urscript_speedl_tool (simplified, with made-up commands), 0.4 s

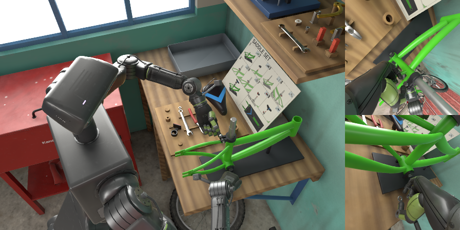R 164 1110 550, 2 100 2, 52 -3 85, 14, tips 17 27 106, 17 67 108, 7 43 74, -10 40 66, -21 39 59. L 139 910 679, 31 10 -94, -25 -95 -18, 9, tips 17 -30 106, 18 -64 108, 6 -43 74, -10 -40 66, -22 -39 59. Base. Camera 1898, -4 75 66, 100 5 0

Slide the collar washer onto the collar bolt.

right: speedl(in_tool([-0.002, 0.002, 0.022, 0.00, 0.00, 0.00]), a=5)
right: rq_move(218)
right: set_thumb([0.000, 0.000, 0.000])
right: set_index([0.000, 0.000, 0.000])
right: set_middle([0.000, 0.000, 0.000])
right: set_ring([0.000, 0.000, 0.000])
right: set_little([0.000, 0.000, 0.000])
left: speedl(in_tool([0.000, 0.000, 0.000, 0.00, 0.00, 0.00]), a=5)
left: rq_move(231)
left: set_thumb([0.000, 0.000, 0.000])
left: set_index([0.000, 0.000, 0.000])
left: set_middle([0.000, 0.000, 0.000])
left: set_ring([0.000, 0.000, 0.000])
left: set_little([0.000, 0.000, 0.000])
set_base([0.000, 0.000, 0.000])
